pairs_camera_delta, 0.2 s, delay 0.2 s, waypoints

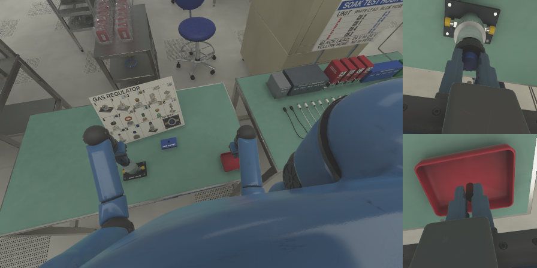R 183 109 908, 0 49 87, 98 -19 11, 11. L -356 116 787, 0 49 87, 98 -19 11, 21. Base. Camera 916, 0 -49 -87

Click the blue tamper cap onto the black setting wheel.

R: position x=-1 y=-1 z=+1 rotation rx=+0.0 ry=+0.1 rz=-0.5 grip=-11 | L: position x=+0 y=+0 z=+0 rotation rx=+0.0 ry=+0.1 rz=+0.3 grip=-20 | base forward=+0 left=+0 turn_left=+0.0
